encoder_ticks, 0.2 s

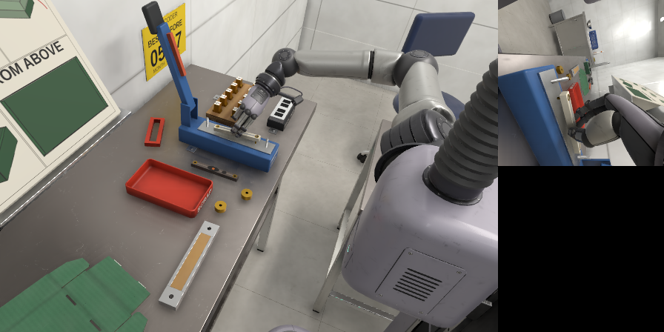R joints 122 90 47 98 -33 -60 -116, 438 -286 70, 42 27 -87, -9 96 26, 8, tips 11 29 104, 20 51 105, 5 48 106, -9 36 47. Torso joints 696. Base. Camera 186 395 645, 21 -69 -69, -92 -38 10
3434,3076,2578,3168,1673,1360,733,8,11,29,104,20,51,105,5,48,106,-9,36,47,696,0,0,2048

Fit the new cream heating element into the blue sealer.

3435,3079,2578,3169,1668,1357,737,0,13,43,100,18,42,102,5,41,102,-9,36,47,696,0,0,2048
